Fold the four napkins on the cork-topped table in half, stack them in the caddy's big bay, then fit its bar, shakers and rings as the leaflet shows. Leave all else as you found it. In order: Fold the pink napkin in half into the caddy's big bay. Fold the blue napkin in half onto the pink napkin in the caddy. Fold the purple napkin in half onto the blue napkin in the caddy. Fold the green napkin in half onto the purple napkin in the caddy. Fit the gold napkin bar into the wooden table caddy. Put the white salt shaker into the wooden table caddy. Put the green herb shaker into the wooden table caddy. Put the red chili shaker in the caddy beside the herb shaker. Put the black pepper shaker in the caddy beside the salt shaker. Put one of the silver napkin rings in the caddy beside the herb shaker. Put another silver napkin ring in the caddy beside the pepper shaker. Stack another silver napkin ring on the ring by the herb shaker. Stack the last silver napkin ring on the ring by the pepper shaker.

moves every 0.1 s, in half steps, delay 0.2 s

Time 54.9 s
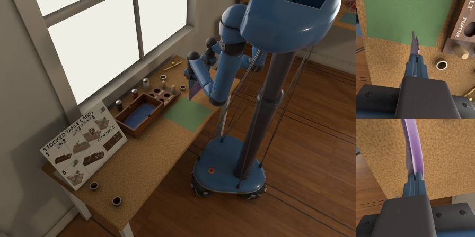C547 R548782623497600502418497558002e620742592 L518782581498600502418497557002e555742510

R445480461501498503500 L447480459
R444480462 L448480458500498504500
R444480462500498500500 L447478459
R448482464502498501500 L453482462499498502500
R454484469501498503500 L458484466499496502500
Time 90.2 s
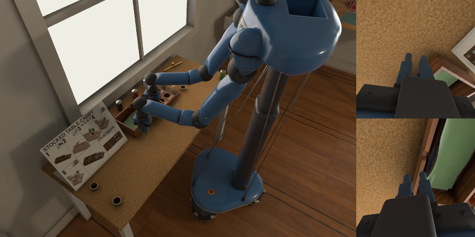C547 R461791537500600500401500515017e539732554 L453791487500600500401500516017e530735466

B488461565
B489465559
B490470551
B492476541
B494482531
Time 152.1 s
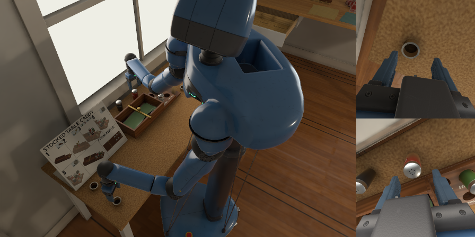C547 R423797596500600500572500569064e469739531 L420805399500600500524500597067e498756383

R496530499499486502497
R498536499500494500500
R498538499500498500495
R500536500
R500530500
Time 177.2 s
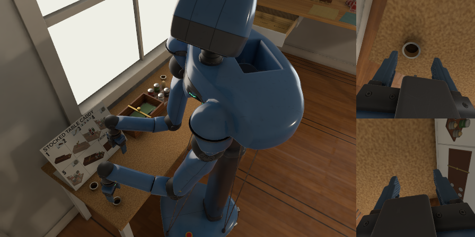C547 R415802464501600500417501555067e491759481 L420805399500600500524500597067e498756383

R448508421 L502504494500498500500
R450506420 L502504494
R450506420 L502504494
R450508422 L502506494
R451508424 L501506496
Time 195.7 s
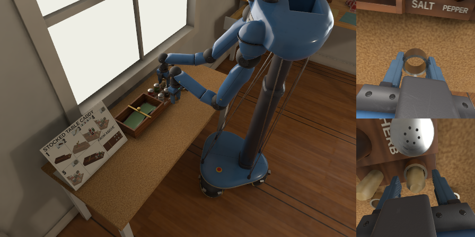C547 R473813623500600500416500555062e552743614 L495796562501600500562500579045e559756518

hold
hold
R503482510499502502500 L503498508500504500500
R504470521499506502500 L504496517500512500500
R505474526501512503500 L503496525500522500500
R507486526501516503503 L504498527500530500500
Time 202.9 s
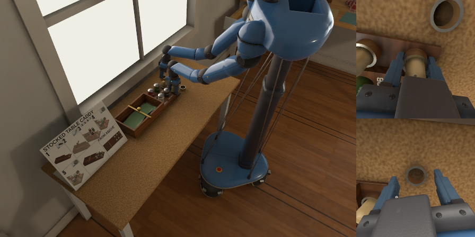C547 R469813653483598505531500595069e554743625 L491818609500600500584500445045e540736551

L500500500
hold
hold
hold
hold
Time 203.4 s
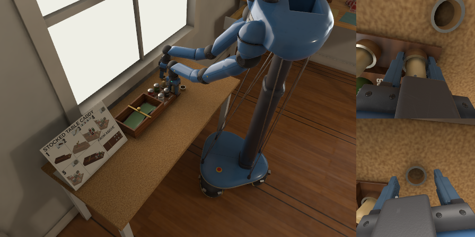C547 R469813653483598505531500595069e554743625 L491819609500600500584500445045e540735551

hold
L503500499500500500517
hold
L500500500
hold
hold
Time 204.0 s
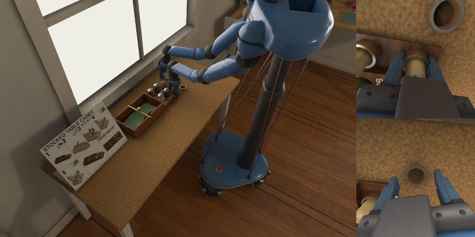C547 R469813653483598505531500595069e554743625 L491819609500600500584500445045e540735551

hold
hold
hold
L500496500
R500504500 L500488500
R500510500500500500497 L503478499
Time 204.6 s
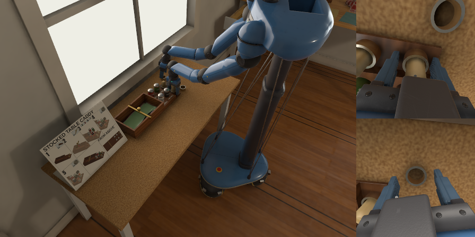C547 R469813653483598505531500595069e554743625 L491819609500600500584500445062e540735551

R501514498 L503468499
R503516499 L500460500
R502518501 L500454500
R502520501500500500497 L500454500
R500518500 L501456498
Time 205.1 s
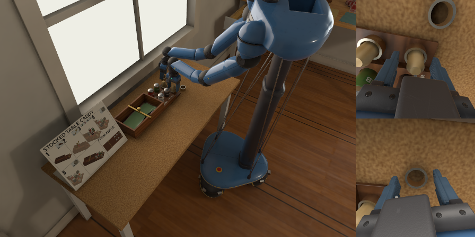C547 R469817653483598505531500595066e553742625 L491809609500600500584500445062e542738549

R501518498 L502456494
R501516498 L511460483500494500500
R500510500 L520466467500490500500
R500504500 L532478448500486500500
R501500498500500500460 L535486439500484500500
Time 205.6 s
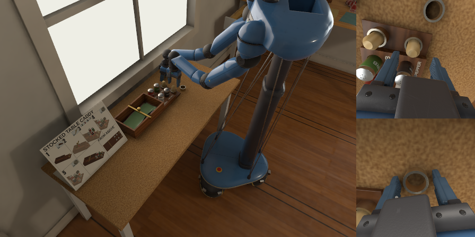C547 R469822653484599505531500595063e552741626 L493799606500600500585500447062e544741546

R503498499500500500460 L535492434498482499500
R500498500500500500460 L529494432499480497500
R500500500 L518498428501476498500
R500500500 L507502423500472500500
R500500500500500500460 L502502419498470499500
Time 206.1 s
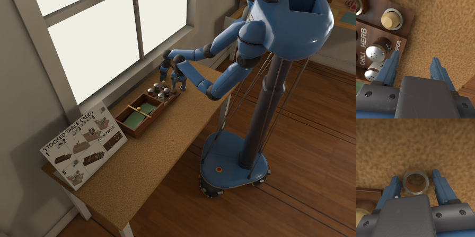C547 R469822653483598505531500595057e552741626 L501795589500600501593500463062e553751533

R500500500500500500490 L501502416498470499500
R500500500500502500490 L499504416498470499500
R500500500500502500490 L499504416498470499500
L499502418500470500500
L498502419500470500500
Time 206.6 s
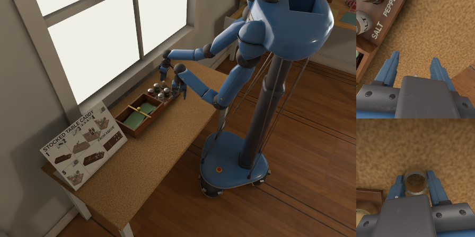C547 R469822653483598505532500595045e552741626 L501796566500600500600500491062e561756519

L498502424498472499500
L498502435497478501500
L500500451499484502500
L500500468500488500500
L500500485
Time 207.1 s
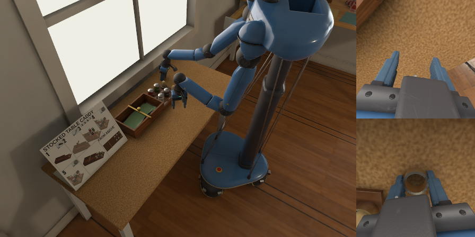C547 R469822653483598505532500595045e552741626 L501796545500600500599500516062e569759510

L500500496498498499500
L500500500
hold
hold
hold
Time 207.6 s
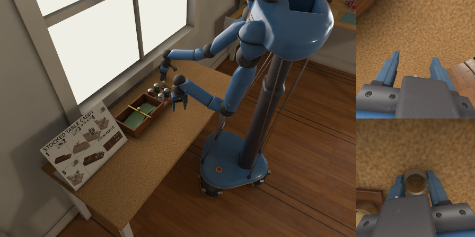C547 R469822653483598505532500595045e552741626 L501796542500600500598500521062e570759508

hold
R500502500
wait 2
R501490498500494500500
R501476496500488500500
R502460494500484500500
R503448493500480500500
R503442488500478500500
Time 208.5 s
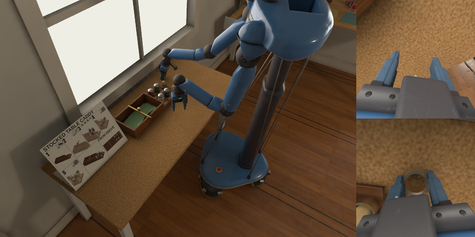C547 R469819652483598504526500597045e553742625 L501796542500600500598500520062e570759508

R502442486500476500500
R502454479500472500500
R502464473500470500500
R503474467500468500500
R502482464498466499500
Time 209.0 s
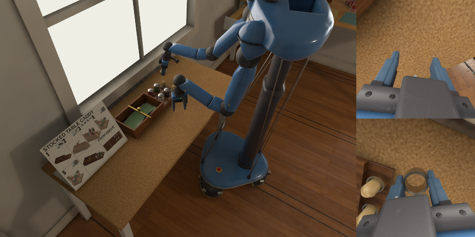C547 R470804648482598500502500600045e557745624 L501796542500600500598500520062e570759508

R503484460499464497500
R503484460500464500500
R501486460500466500500
R501486460500466500500
R502486462500464500500
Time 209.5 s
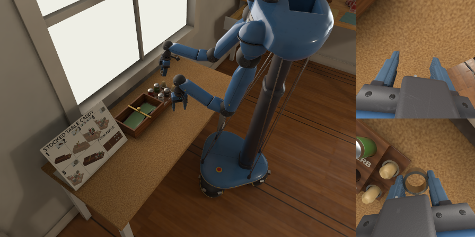C547 R471799637483598494469500595045e558746621 L501796542500600500598500520062e570759508

R504490463500466500500
R502492468500472500500
R502496473500478500500
R502504475498484499500
R502512479498488499500
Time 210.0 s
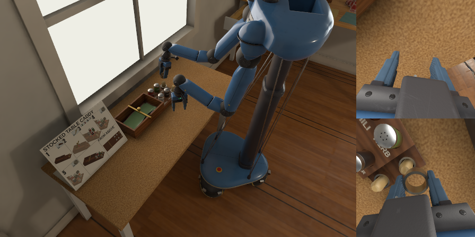C547 R471796627486599490441500581045e558746618 L501796542500600500598500520062e570759508

R502514484500488500500
R502514484500490500500
R501512487500492500500
R501508492
R501502496499498502500
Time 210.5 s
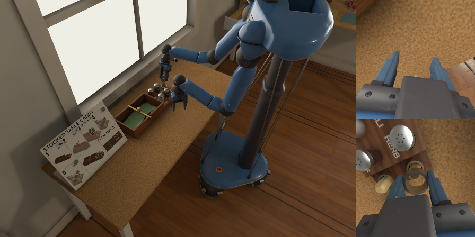C547 R472800622488598488432501573045e558746616 L501796542500600500598500520062e570759508

hold
hold
hold
R500502500
R499506502503500499500
R497508501
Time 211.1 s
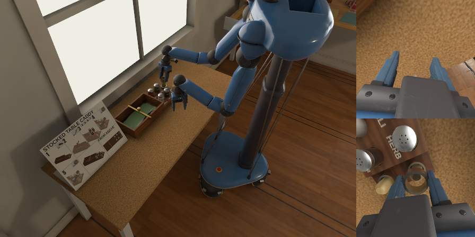C547 R472801621487598487431500572045e558747616 L501796542500600500598500520062e570759508

R498510499
R500510500
R502508501
R502508501
R501510498
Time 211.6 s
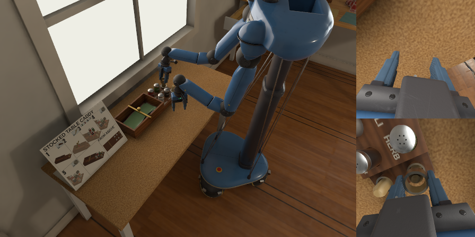C547 R472803621488599488431500572045e558746616 L501796542500600500598500520062e570759508

R501510498
R500510500
R500510500
R500508500
R500508500
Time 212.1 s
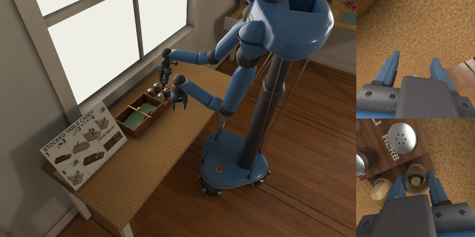C547 R472806621488599488431500572045e558747616 L501796542500600500598500520062e570759508

R500510500
R500510500
R502508501
R502508501
R500510500
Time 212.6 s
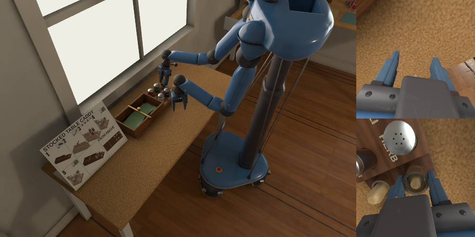C547 R472809621488599488431500572045e558746616 L501796542500600500598500520062e570759508

R500510500
R500508500
R500510500
R500510500
R500506500
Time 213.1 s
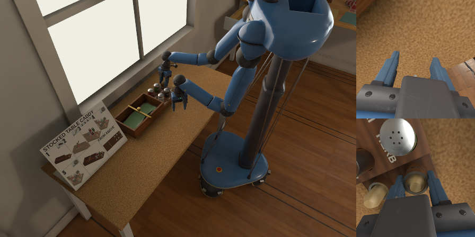C547 R472812621488599488431500572045e558746616 L501796542500600500598500520062e570759508

hold
hold
R500500500
hold
hold
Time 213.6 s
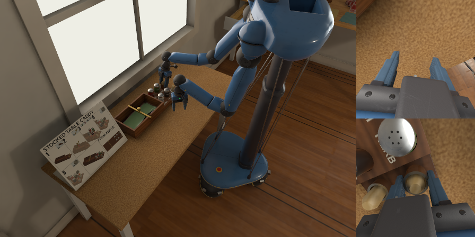C547 R472813621488599488431500572045e557746616 L501796542500600500598500520062e570759508

hold
R500500500500500500517
hold
hold
hold
hold
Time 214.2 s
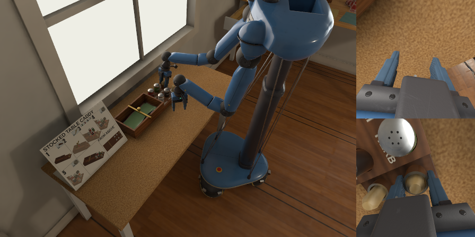C547 R472813621488599488431500572050e557746616 L501796542500600500598500520062e570759508

hold
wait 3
R502494501
R503488503
R507478505
R509466506
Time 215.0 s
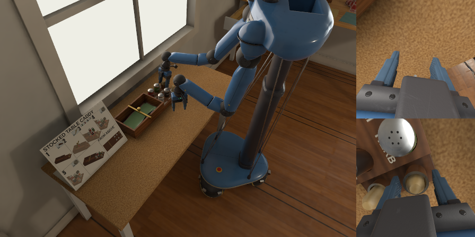C547 R472812621488599488431500572062e558746616 L501796542500600500598500520062e570759508

R510462506
R514462508
R511474504
hold
hold
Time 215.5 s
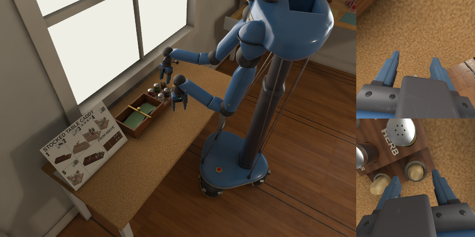C547 R475803623487599488431500572062e561748616 L501796542500600500598500520062e570759508

hold
R528494505504500495503
R561490509510498491504
R576494509511496489500
R579502508511494489500
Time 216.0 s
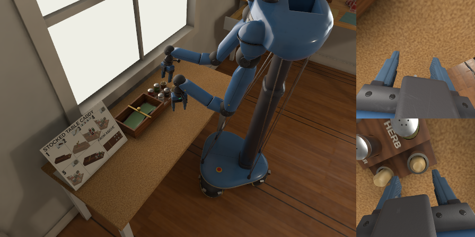C547 R479802624490599491431500572062e562749616 L501796542500600500598500520062e570759508

R579508508511494489500
R574510504509496489500
R563516493505498493500
R551522486501498496503
R539528483
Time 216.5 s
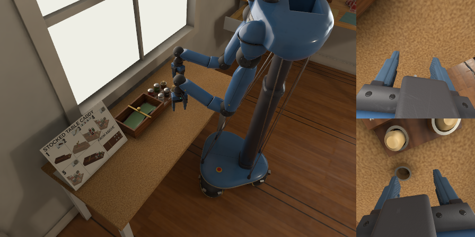C547 R500803626500600500428500569066e577755613 L501796542500600500598500520062e570759508

R528530485500500500500
R514528491
R503526497
R500522500
R500514500
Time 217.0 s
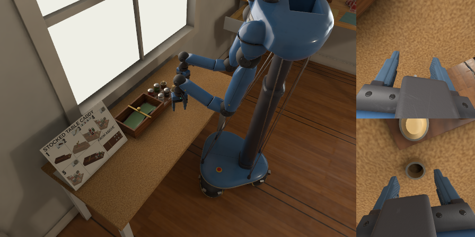C547 R508811622500600500427500569069e587758611 L501796542500600500598500520062e570759508

hold
hold
hold
R500500500
R500502500500500500497
R500506500500500500497
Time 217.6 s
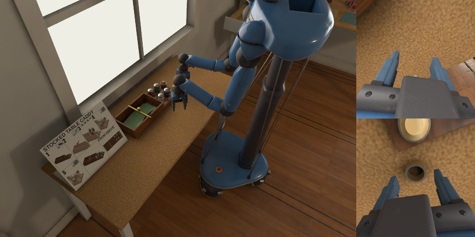C547 R508813622500600500427500569069e587758611 L501796542500600500598500520062e570759508

R500512500
R500520500
R500526500
R500526500500500500497
R500524500
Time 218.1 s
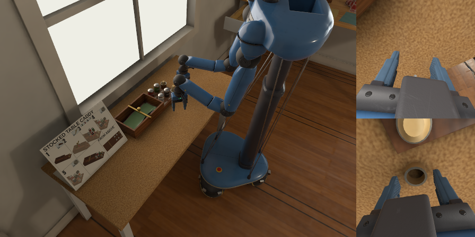C547 R508817622500600500427500569066e587758611 L501796542500600500598500520062e570759508

R500520500
R500514500
hold
hold
R500500500501500503460
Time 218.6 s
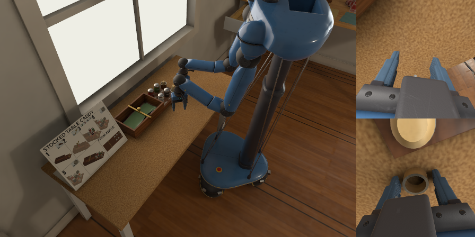C547 R508823622501600500427500569063e587758611 L501796542500600500598500520062e570759508

R500500500499500502460
R500500500500500500460
R500500500500500500460
R500500500500500500490
R502500501500500500490
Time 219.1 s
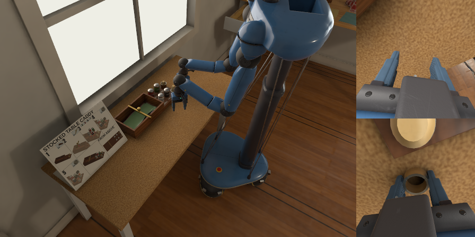C547 R508823622500600500427500569045e587758611 L501796542500600500598500520062e570759508

R502500501500500500490
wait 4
R500490500
R500478500
R500464500
R501454498
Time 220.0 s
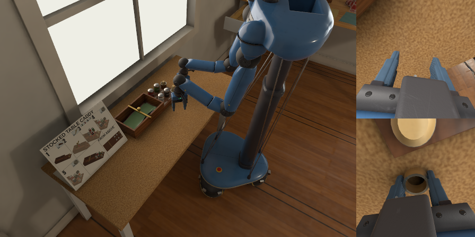C547 R508822623500600500427500569045e587758611 L501796542500600500598500520062e570759508

R501450498
R500450500501498498500
R496448499
R493450495
R487460490
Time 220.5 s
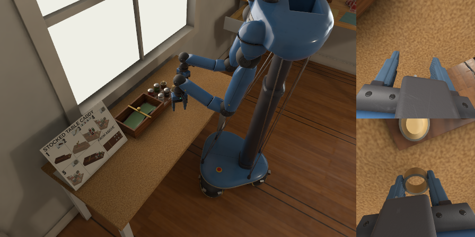C547 R508808622500600500427500568045e587758611 L501796542500600500598500520062e570759508

R477472482
R470484477
R467492474
R469496475
R470500477
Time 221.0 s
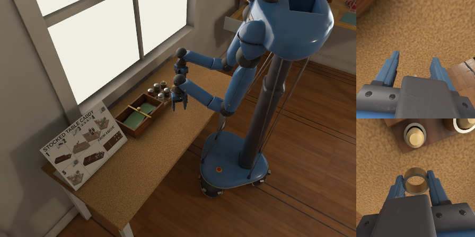C547 R502800618500600501427500568045e579756610 L501796542500600500598500520062e570759508

R472502478
R472502478
R475504481
R476502484
R484502487
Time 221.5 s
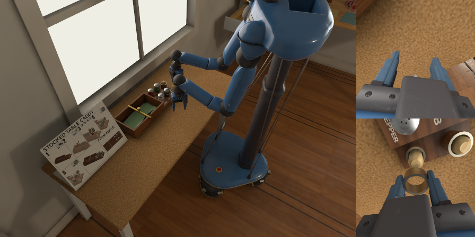C547 R495800612501600500427500568045e574754609 L501796542500600500598500520062e570759508

R489500491
R493500495
hold
hold
hold
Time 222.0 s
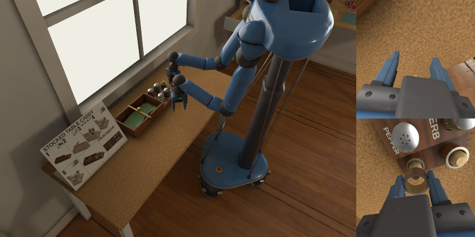C547 R491801609500600500427500568045e570753609 L501796542500600500598500520062e570759508

R502504501
R502508501499502502500
R502508501
R502508501
R502510501
R500510500
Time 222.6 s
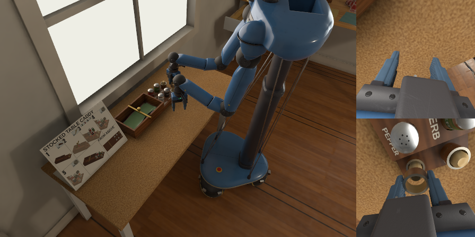C547 R491803609499600500427500569045e571753609 L501796542500600500598500520062e570759508

R500510500
R500510500
R500510500
R500508500
R500508500
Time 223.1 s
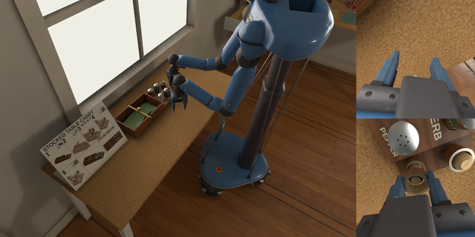C547 R491806609500600500427500569045e571753609 L501796542500600500598500520062e570759508

R501510498
R501510498
R500510500
R500508500
R502508501
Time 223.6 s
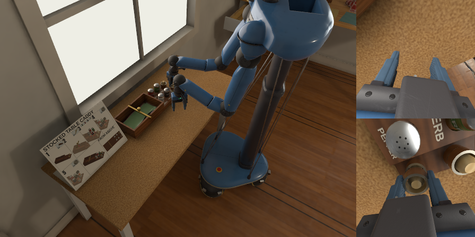C547 R491809609500600500427500569045e571753609 L501796542500600500598500520062e570759508

R502510501
R500510500
R500508500
R500508500
R500510500
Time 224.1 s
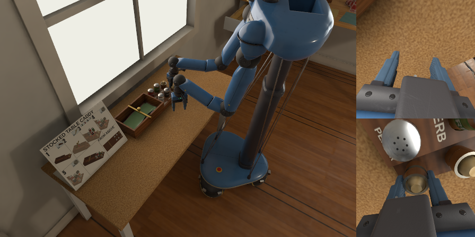C547 R491812609500600500427500569045e571753609 L501796542500600500598500520062e570759508

R500510500
hold
R500500500
hold
hold
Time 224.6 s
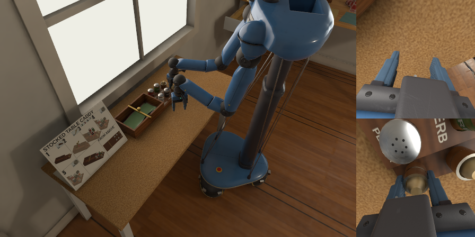C547 R491813609499600500427500569045e571753609 L501796542500600500598500520062e570759508

hold
hold
hold
R500500500500500500518
hold
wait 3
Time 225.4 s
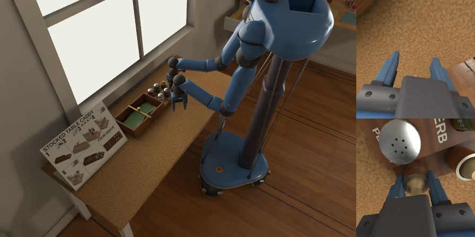C547 R491813609500600500427500569046e571753609 L501796542500600500598500520062e570759508

hold
hold
R500492500
R502484501
R502474501
R500464500
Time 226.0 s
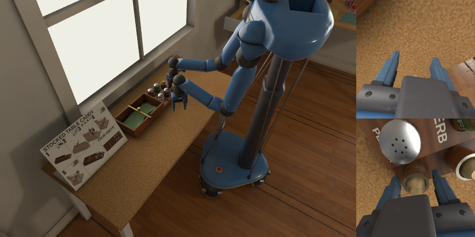C547 R491813609499600500427500569063e571753609 L501796542500600500598500520062e570759508

R502458501
R506458500501500498504
R523464507
R542472515500500500511
R559480519
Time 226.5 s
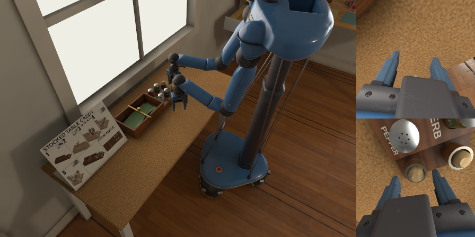C547 R492803609500600500427500569063e571753609 L501796542500600500598500520062e570759508

R569486521500500500515
R575490524
R574492525501500498506
R574494525
R573494523500500500505
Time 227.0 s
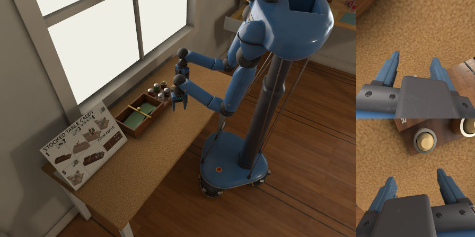C547 R508797615499600500427499569080e586758610 L501796542500600500598500520062e570759508

R568494523
R563494521501500498503
R552494516
R536496512
R521498506
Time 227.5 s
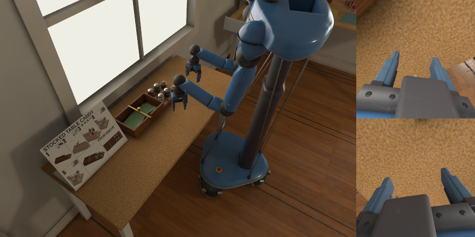C547 R527795621499600500427499569094e603760609 L501796542500600500598500520062e570759508

hold
hold
hold
hold
hold
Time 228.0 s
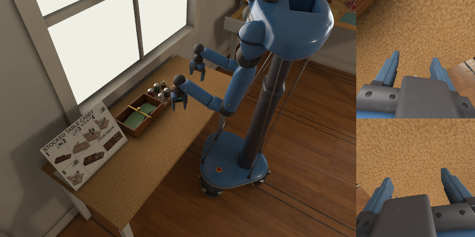C547 R533795623500600500427500569094e608760608 L501796542500600500598500520062e570759508

hold
hold
hold
hold
hold
